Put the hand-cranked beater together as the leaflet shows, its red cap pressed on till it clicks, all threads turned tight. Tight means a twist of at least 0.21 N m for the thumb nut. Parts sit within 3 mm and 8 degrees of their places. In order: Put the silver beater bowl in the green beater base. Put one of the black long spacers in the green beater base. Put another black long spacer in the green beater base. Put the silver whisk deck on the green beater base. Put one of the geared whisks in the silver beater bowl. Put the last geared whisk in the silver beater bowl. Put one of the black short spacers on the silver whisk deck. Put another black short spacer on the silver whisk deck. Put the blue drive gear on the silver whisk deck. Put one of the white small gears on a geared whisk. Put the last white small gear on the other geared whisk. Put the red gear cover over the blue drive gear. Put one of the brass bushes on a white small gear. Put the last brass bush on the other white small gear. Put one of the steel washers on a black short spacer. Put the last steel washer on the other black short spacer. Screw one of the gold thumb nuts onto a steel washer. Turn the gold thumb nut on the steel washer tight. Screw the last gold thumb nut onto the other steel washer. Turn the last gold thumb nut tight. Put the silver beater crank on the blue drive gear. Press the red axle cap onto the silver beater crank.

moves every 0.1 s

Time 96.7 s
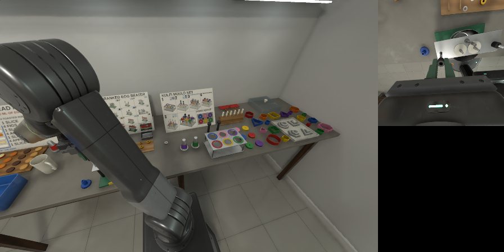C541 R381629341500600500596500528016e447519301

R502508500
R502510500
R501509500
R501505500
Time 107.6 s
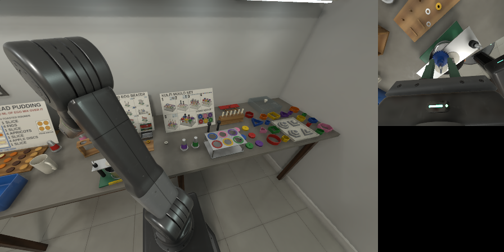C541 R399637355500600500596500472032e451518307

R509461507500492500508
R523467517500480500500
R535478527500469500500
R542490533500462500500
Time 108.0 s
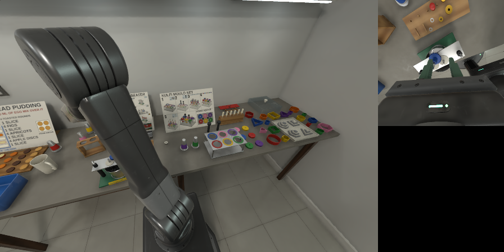C541 R407623362499600500600501500040e460515305

R543497535500460499500
R544501535500459499500
R544502535500459500500
R544504535501459500500
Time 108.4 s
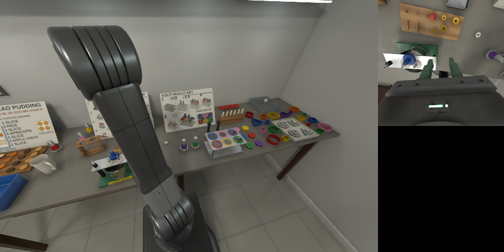C541 R423623376499600499586501551040e465515310

R544508535501459500500
R543514535501460499500
R542520534501461499500
R539527530501464499500
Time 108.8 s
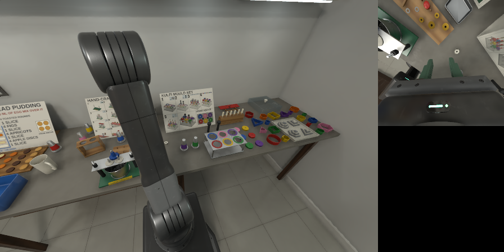C541 R444629393499600499535501594040e467518320

R534533527501469500500
R527539521501475500500
R520543516501481499500
R513544510501487499500
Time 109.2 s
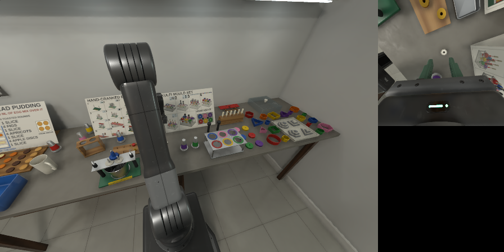C541 R455645403500600500496500600040e466524335

R509542505500493500500
R505532502500497500500
R502521501
R500510499501499500500
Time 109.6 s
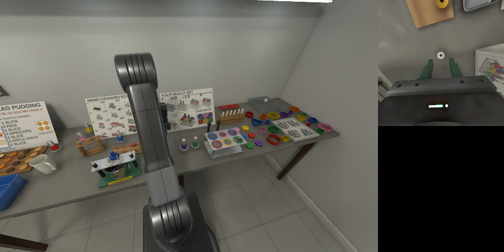C541 R458659405500600499489501599040e464531345

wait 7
R500500499
hold
hold
R500499499
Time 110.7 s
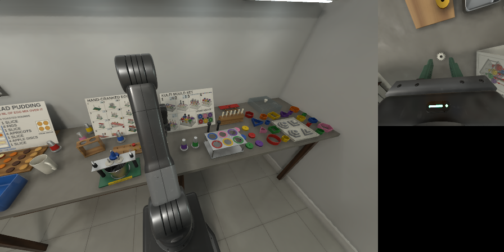C541 R458661405500600500488500599040e463531345

R500504499
R500512499
R500519499
R500521499
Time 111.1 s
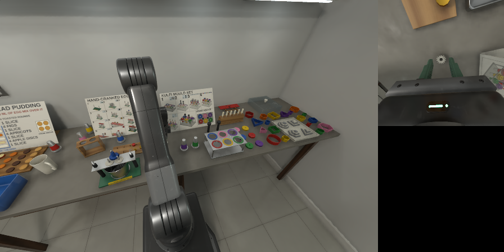C541 R458667405500600500488500599040e462533348

R500518499
R500511499
R500505499
hold
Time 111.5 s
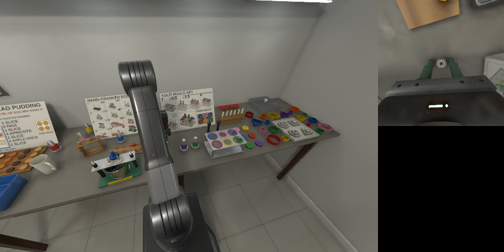C541 R457671405500600500488500599040e461536352

hold
R500499499500500500460
hold
hold
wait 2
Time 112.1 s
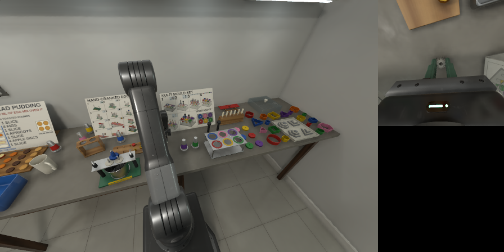C541 R457671405500600500488500599022e461536352

hold
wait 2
R501492500
R501484500
R500475499
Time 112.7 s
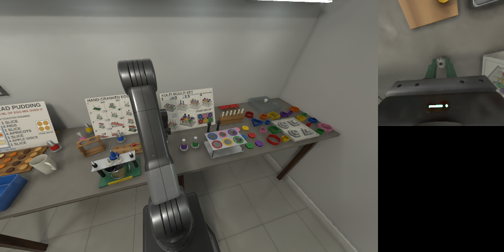C541 R458668405500600500488500599021e461535350

R500469499
R500465499
R499463498500501500500
R495458494500502500500
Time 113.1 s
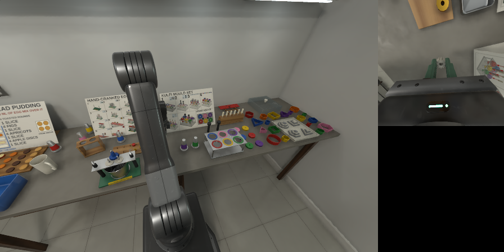C541 R457653405500600500489500599021e465528341

R490454488500504500500
R481457479500507500500
R473465472499509500500
R467476466499511500500
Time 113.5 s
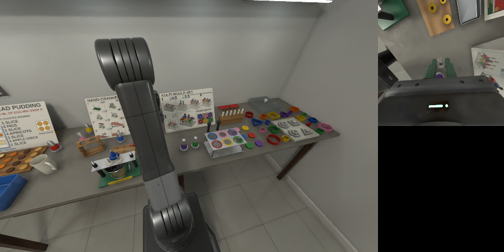C541 R449635397500600500499500600021e466520326

R464485463500513500500
R462492461500513500500
R462497460499513501500
R462500461499513501500
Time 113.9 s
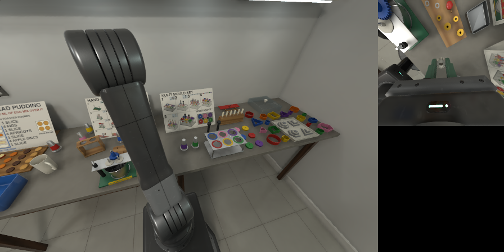C541 R434631380500600500518500598021e465516313

R462500461500513501500
R461500460500514500500
R462500460499514500500
R464501463499512501500
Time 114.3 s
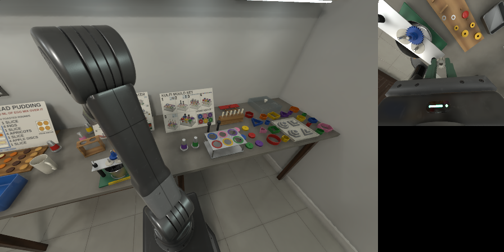C541 R419631365501600501536499593021e462515306

R467501467500511501500
R476502476500509501500
R485503485499505501500
R494502493499502501500
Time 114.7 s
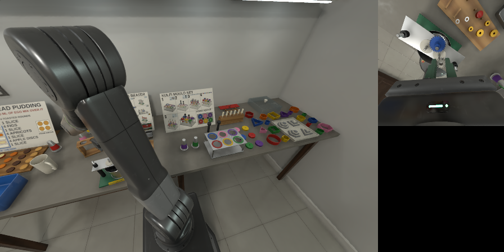C541 R407632352500600500549500587021e459515302

hold
R501500500
hold
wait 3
R501500501
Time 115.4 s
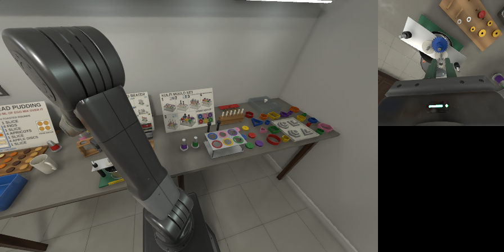C541 R406632351500600500550500587021e459515302

hold
hold
hold
R501504499
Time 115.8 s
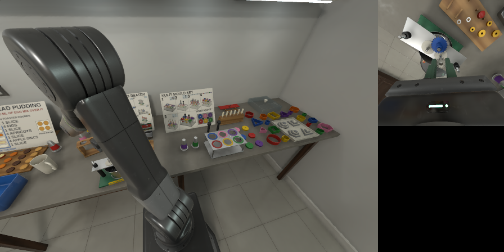C541 R406633351500600500550500587021e458515302

R500508499
R500510499
R500510500
R501506500
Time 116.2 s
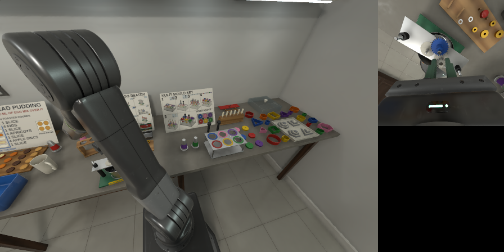C541 R406637351500600500550500587021e456516304

hold
hold
hold
R501503500
R501507500
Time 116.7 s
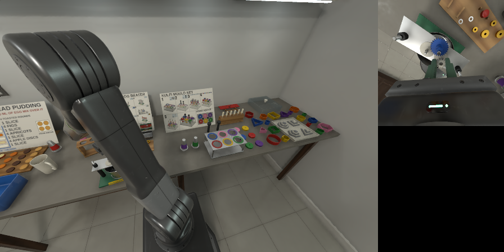C541 R406638351500600500550500587021e455516304

R501509500
R501509499
hold
R500501500
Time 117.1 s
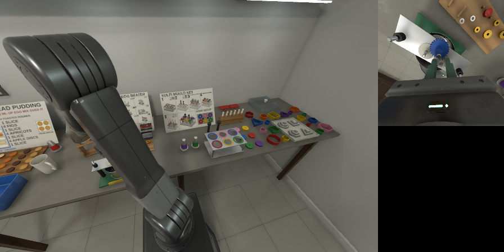C541 R406641351500600500550500587021e453517305

hold
hold
R501504500
R501507499
R501505499
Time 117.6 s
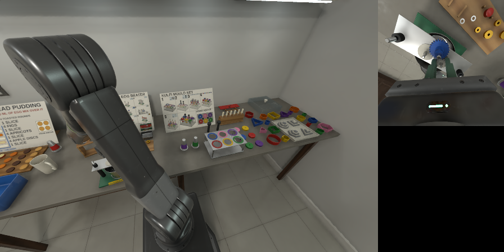C541 R406642351500600500550500587021e452518306

hold
R501500500
hold
R501500500500500500510
R501500500500500500508
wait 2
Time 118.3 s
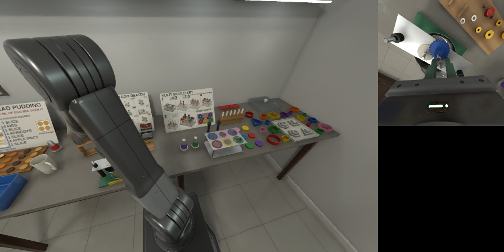C541 R406643351500600500550500587027e452518306

hold
hold
R501499500
R501493500
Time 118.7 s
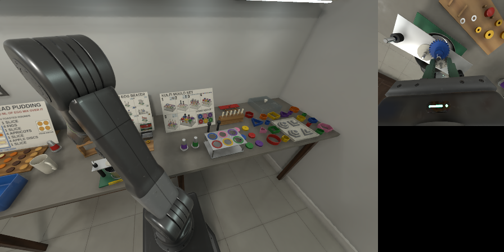C541 R406643351500600500550500587029e452518306

R501484500
R501472499
R501464499
R501469499
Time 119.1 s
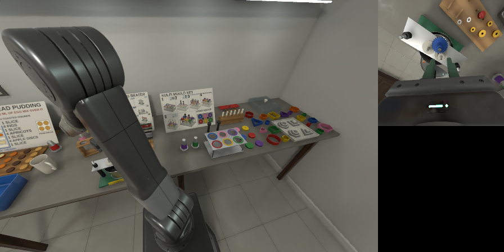C541 R406631351500600500550500587029e458515302

R501479500
R501490500
hold
hold
hold
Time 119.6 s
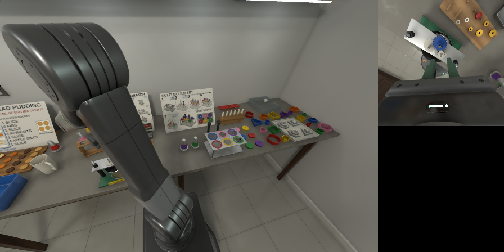C541 R406627351500600500550500587029e461514301

B500495500
B500485500
B500472500
B500461500
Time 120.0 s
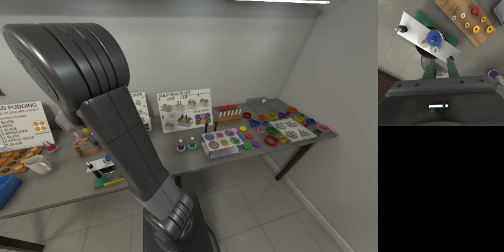C541 R406627351500600500550500587029e460514300

B500453500
B500446501
B500440501
B501436500
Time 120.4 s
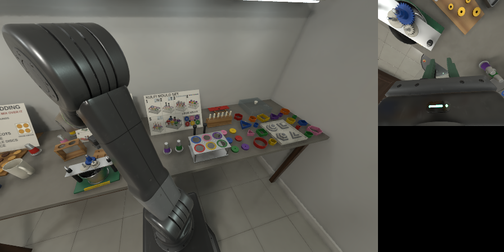C541 R406627351500600500550500587029e458514300

B501434500
B500434500
B500436500
B500441501
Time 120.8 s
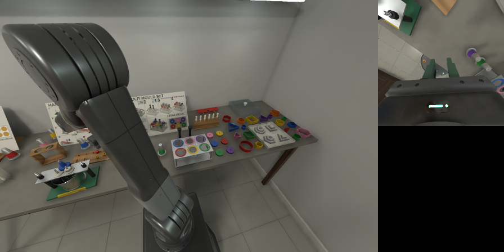C541 R406627351500600500550500587029e458514300

B500447501
B500455500
B500465500
B500475500
